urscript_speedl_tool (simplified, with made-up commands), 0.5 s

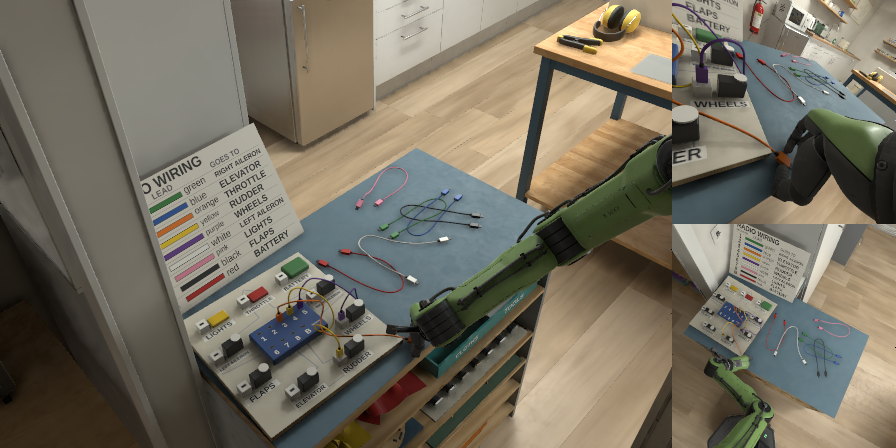R 119 1062 829, -12 99 1, 10 0 100, 11, tips 18 29 106, 18 65 108, 7 44 68, -10 41 61. Base. Camera 1941, -3 66 75, 100 4 0

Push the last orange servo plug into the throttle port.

speedl(in_tool([-0.005, 0.001, -0.050, -0.05, 0.02, -0.01]), a=5)
rq_move(227)
set_thumb([0.000, 0.000, 0.000])
set_index([0.000, 0.000, 0.000])
set_middle([-0.002, -0.001, 0.007])
set_ring([0.000, -0.002, 0.008])
set_base([0.000, 0.000, 0.000])
